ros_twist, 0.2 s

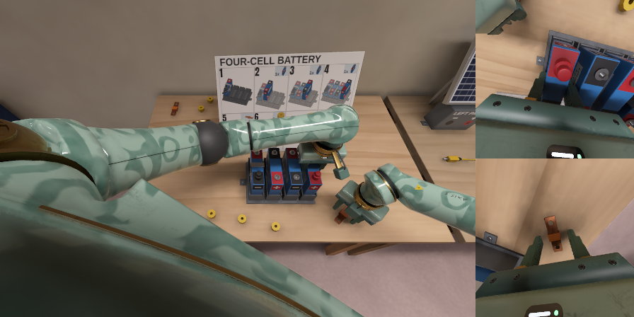R 433 -146 20, 0 0 -100, -29 -96 0, 50. L 473 5 93, 1 1 -100, -51 86 0, 34. Base. Camera 99 35 647, 45 27 -85, 52 -86 0

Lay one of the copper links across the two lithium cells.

right_twist: {linear: {x: 0.004, y: -0.001, z: -0.008}, angular: {x: 0.00, y: 0.00, z: 0.00}}
right_gripper: {position: 0.050}
left_twist: {linear: {x: -0.001, y: 0.001, z: -0.007}, angular: {x: 0.00, y: 0.00, z: 0.00}}
left_gripper: {position: 0.024}
cmd_vel: {linear: {x: 0.000, y: 0.000}, angular: {z: 0.00}}
